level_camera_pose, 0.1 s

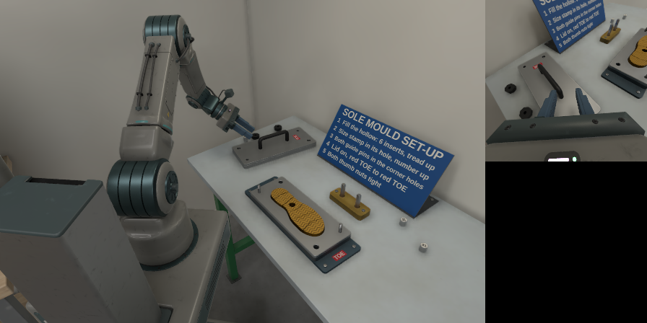R -26 605 999, 76 63 -16, -20 0 -98, 37. Base. Camera 711, -5 59 80, 100 9 0
R494651500576563484480500402037 B500500500

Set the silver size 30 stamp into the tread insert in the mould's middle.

R489652513578562497496500400037
